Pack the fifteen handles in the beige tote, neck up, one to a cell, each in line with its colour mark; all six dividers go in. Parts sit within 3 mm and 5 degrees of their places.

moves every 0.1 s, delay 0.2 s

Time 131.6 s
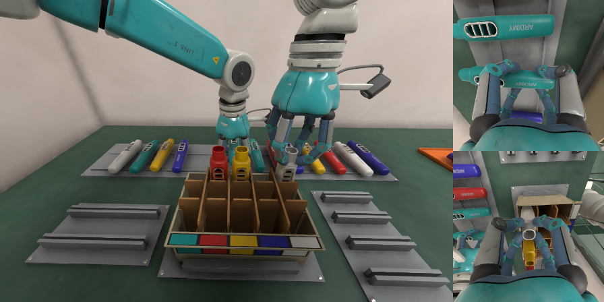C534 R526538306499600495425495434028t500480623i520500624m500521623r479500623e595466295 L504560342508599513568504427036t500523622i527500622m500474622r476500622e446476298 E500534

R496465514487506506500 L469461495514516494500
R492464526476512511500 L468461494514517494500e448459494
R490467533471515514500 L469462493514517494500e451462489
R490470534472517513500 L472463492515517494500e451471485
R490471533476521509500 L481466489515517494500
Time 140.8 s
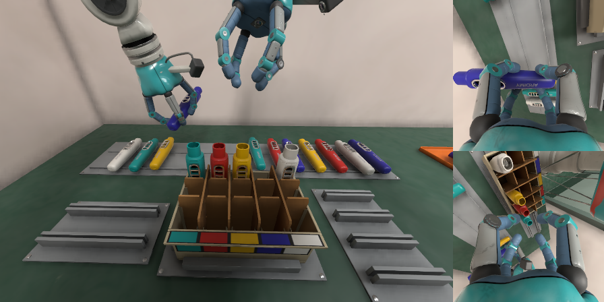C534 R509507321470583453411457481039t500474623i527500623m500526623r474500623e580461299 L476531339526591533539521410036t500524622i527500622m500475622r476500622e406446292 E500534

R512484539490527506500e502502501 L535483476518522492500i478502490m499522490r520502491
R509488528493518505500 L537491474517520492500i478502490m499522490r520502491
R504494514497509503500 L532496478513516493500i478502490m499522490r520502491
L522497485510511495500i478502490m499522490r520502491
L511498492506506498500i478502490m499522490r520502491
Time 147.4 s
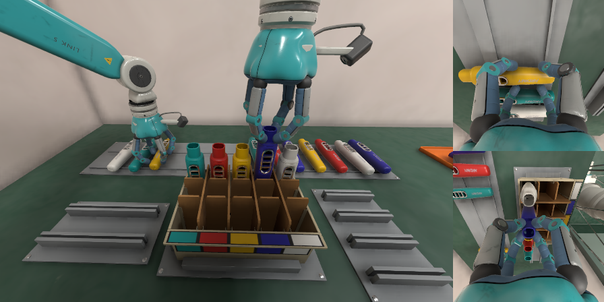C534 R516532306498600498428498430016t500485623i516500622m500514623r486500623e585458298 L452569345500600500569500428045t500528623i530500623m500469623r471500623e414475297 E500534

Re499503501 Lt500499500i499500500m500501500r501500500
Rt500512494i483499491m500483491r518499490 Lt500494497i489500496m500511496r510500496
Rt500514492i481499489m500480489r520499487 Lt500488494i479500491m500521492r518500492
Lt500483492i475500488m500526488r524500488
Rt500515491i479499487m500478487r522499486 Li477500490m500523490
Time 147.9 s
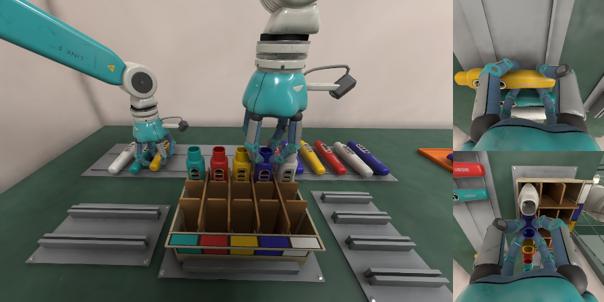C534 R516538306498600499428498430016t500485623i516500622m500515623r486500623e584462298 L452571345501600501569500428040t500525623i528500623m500471623r474500623e414477297 E500534

Rt500512494i483500491m500482491r518500490 Lr522500490
Rt500504498i494500497m500494497r507500497
R501501499t500499500i501500500m500501500r499500500
R501501499500500499500t500498500i502500500m500502500r498500500
Rt500497500i503500500m500503500r497500500 L500497499
R500498499t500496500i504500500m500504500r496500500 L501487499
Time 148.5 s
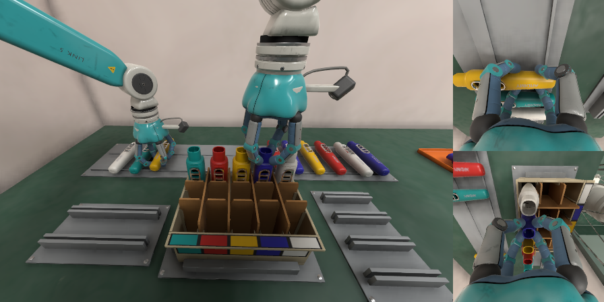C534 R516538306498600499428498430019t500483623i518500622m500516623r485500623e584462298 L452571345501600501569500428035t500523622i526500622m500474622r476500622e414477297 E500534

R501493499t500491500i509500500m500512500r487500500 L505476497502502499500
R503478501497501502500i507500500r487500500 L516467493508509496500
R506463504493503504500m500507500r492500500 L527462487513515494500
R513456511483508507500i502500501r497500501 L535461483517519493500
R520456518473514509500 L538464481518521491500
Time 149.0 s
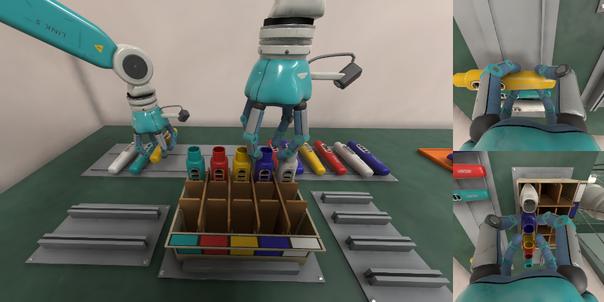C534 R517530307496600494427493432039t500474623i525500622m500526623r473500622e588458297 L459558342506599511560505420035t500523622i526500622m500474622r476500622e410465296 E500534

R518461525470517510500 L538466480518522491500
R511465528471519509500 L538466480518522491500
R502470530476523507500 L538466480519522490500
R495474533481527504500e483503505 L538466481519522490500
R488479537486530503500e481502505 L536467482518521491500
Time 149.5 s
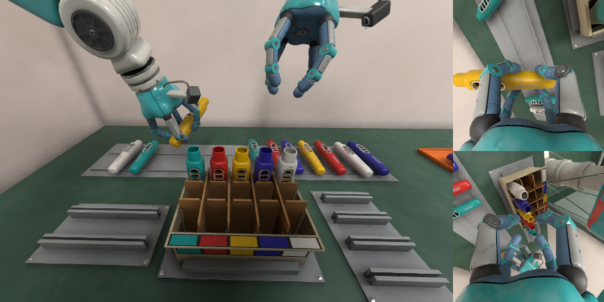C534 R523510320471583453415455473040t500473623i526500623m500527623r473500623e591462296 L480539332533587536527528408035t500523622i526500622m500474622r476500622e405452293 E500534

R484483538490531503500e481501505 L534469484517519492500
R485488531492525503500 L527475487513515494500
R488491522495517503500 L519482491509510496500
R493495510498509502500 L510490495505506497500
R498498502
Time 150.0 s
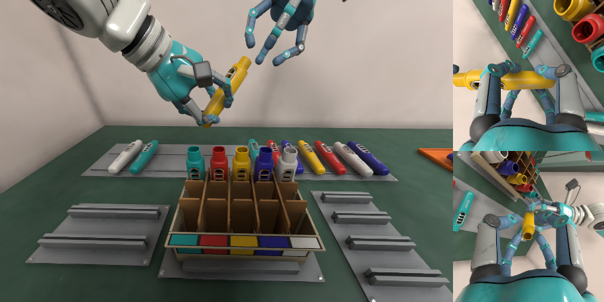C534 R515501338444571457417449524040t500473623i526500623m500527623r473500623e582463299 L496525325556571543504550414035t500523622i526500622m500474622r476500622e403453293 E500534

R500498499500501500500
hold
hold
R500499499
hold
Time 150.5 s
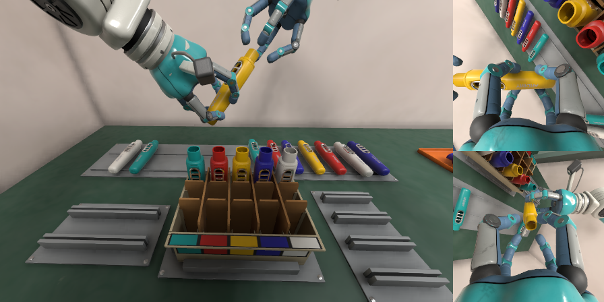C534 R515501339442570459418449527040t500473623i526500623m500527623r473500623e582463299 L497524325558569543502551414035t500523622i526500622m500474622r476500622e402454293 E500534

hold
hold
hold
R496501496501501499500t500504501i495500500m500496501r506500500 L500499498
R492503494
R491505493501501500500t500504500i494500499m500496500
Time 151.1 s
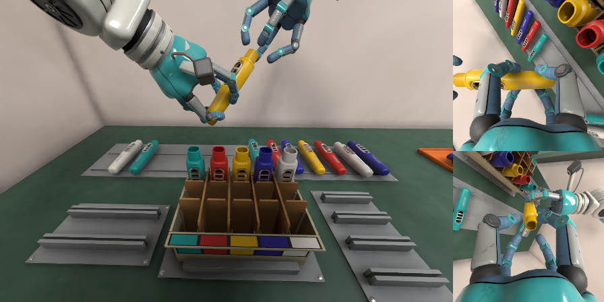C534 R514502339443571459418449527039t500474623i526500623m500526623r474500624e582463298 L497524324558569543503551414035t500523622i526500622m500474622r476500622e402454293 E500534

R493506494501501500500t500506500i494500500m500494500r506500500
R496504496t500506500i495500500m500494500r506500500
Rt500505500i495500500r506500500
Rt500506500i495500500m500494500r506500500
Rt500506500i494500500m500494500r506500500
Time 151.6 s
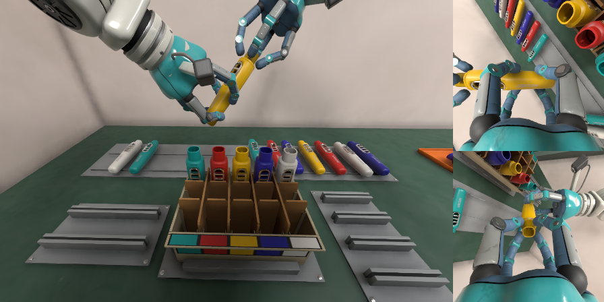C534 R511504337442572461418449528024t500482623i519500623m500520624r482500624e583464298 L497524324558569543503551414035t500523622i526500622m500474622r476500622e402454293 E500534

Rt500500499i500500499m500494500r506500500
Rt500504498i494500497m500494497r506500497
Rt500511494i484500492m500486492r515500491 Lt500489495i483500493m500517493r516500493
R500498499t500515492i480500489m500482489r519500488 L500498500t500496498i494500498m500506498r506500498
R501498500t500514493i481500490m500483490 L501498500t500501500i501500500m500499500r499500500
Rr518500490 Lt500502500i502500500m500498500r498500500
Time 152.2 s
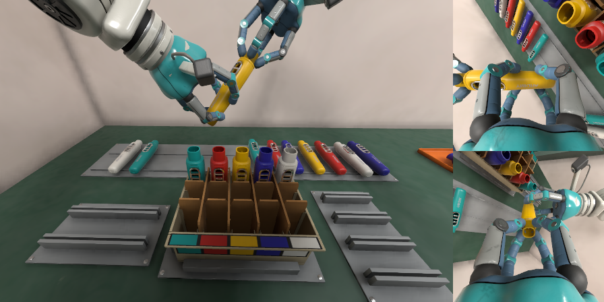C534 R511504337442572461418449528016t500485623i516500623m500515623r486500623e583464298 L497524324558569543503551414036t500523622i526500622m500474622r476500622e402454293 E500534

Rt500513494 L499498498t500503500i503500500m500497500r497500500
L495494495t500504500i503500500m500497500r497500500
R501498498 L489489493500499501500t500513500i512500500m500489500r488500500
R507496496502497499500 L475487492498495502500m500487500
R514493494506493497500 L460488493495490504500t500508501i507500501m500492501r491500501e478477483
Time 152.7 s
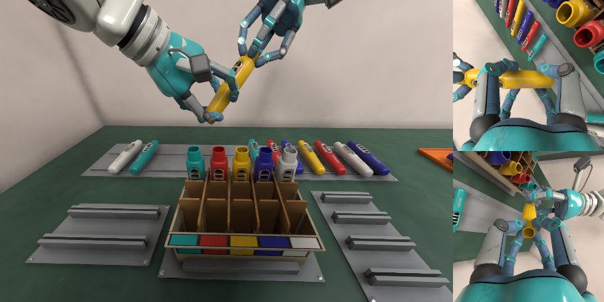C534 R511504337442572460418449528016t500485623i516500623m500515623r486500623e583464298 L496523324558569543503551414045t500528622i530500622m500469622r472500622e402453292 E500534

R523488489511487494500 L448496498492483506500m500498501e477477481
R529484482514481492500 L442505505489478508500
R521484474517478491500 L440511509488476508500t500501500
R506486466518477490500e514470490 L440512511487476508500m500501500
R488489458519476489500 L442519513485477507500
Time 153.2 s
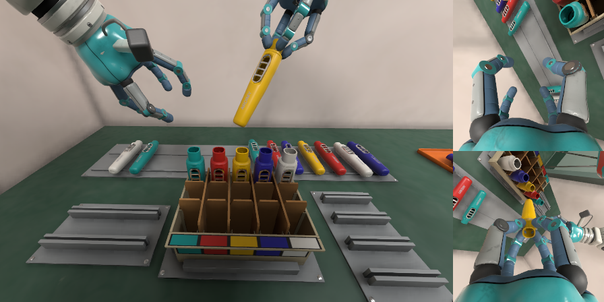C534 R522500331459583463411455499016t500485623i516500623m500515623r486500623e590458296 L470522324537581546523540411064t500538623i539500623m500461623r461500623e390444284 E500534

R475491454519476489500 L448527517482479506500e499502500
R468492452519477490500 L456536521480481505500
R468496453518477490500 L465543524480483505500
R472511458515480491500 L472547524480485505500
R478527466512485493500e471494503 L479546524481487505500
